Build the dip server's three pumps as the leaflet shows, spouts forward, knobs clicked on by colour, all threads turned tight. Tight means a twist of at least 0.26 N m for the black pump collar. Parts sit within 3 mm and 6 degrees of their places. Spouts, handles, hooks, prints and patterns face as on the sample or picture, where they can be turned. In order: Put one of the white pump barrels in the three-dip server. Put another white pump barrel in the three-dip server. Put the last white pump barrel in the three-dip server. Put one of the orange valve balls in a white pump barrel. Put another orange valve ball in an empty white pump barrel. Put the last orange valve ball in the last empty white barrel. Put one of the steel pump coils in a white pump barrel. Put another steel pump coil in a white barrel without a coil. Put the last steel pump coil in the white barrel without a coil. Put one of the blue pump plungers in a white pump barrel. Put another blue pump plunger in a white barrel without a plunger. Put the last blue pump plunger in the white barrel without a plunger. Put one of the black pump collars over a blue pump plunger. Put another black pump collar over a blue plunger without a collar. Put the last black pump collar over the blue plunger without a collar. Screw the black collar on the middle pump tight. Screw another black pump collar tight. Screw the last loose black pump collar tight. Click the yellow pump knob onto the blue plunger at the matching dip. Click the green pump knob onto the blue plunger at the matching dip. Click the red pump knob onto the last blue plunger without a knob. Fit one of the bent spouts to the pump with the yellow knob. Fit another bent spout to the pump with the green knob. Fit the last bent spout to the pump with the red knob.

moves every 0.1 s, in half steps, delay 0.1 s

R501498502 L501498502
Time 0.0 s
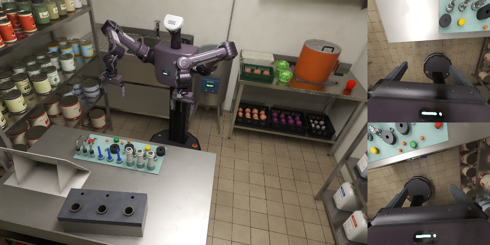C539 R404713573500600500406500534110e391637648 L511715539500600500406500534110e573635582

B501501497
B505503490
B510506479
B514509468
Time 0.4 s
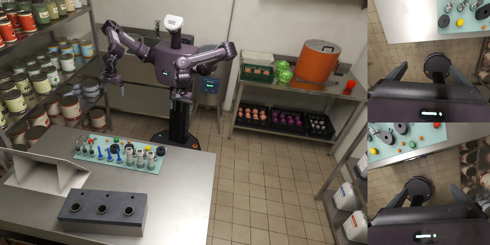C539 R403713574500600500407500536110e391636648 L508715538500600500407500536110e572635580

B518511458
B523513450
B527515443
B529517436
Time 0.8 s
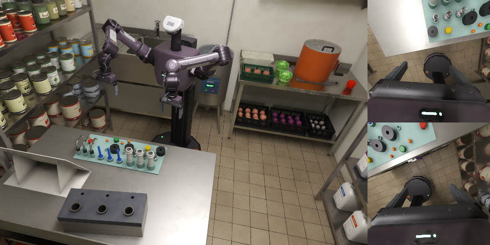C539 R393713578500600500412500548110e391636652 L492715528500600500412500548110e562635563

B532518430
B534519426
B535519424
B535519422
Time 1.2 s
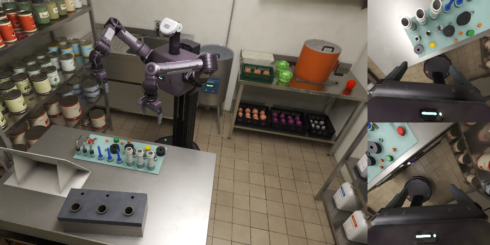C539 R378713588500600500425500566110e393636660 L465715517500600500425500566110e541635536

R501500504 B536519422
B535519424
B533519427
B531518432
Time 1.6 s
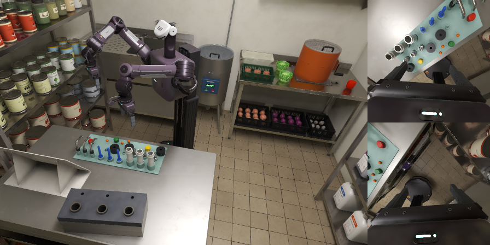C539 R365713602500600500443500582110e396637669 L432715512500600500443500582110e511635513

B529516437
B525514444
B521513452
B517511462
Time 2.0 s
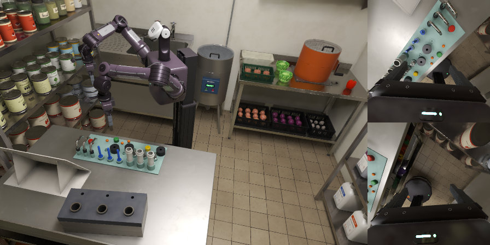C539 R357713614500600500459500591110e401637675 L406716514500600500459500591110e483635500

B513508471
B508505481
B504502491
hold
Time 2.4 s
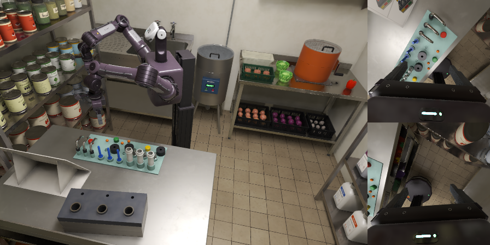C539 R354713620500600500466500594110e403636678 L396715516500600500466500594110e468635495

hold
hold
hold
hold
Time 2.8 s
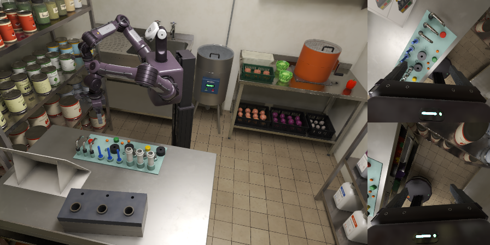C539 R354713621500600500466500594110e403636678 L396715517500600500466500594110e468635495

L503500501
L504502505503504501500
L507506508507508502500
L508510512511512503500e501526477
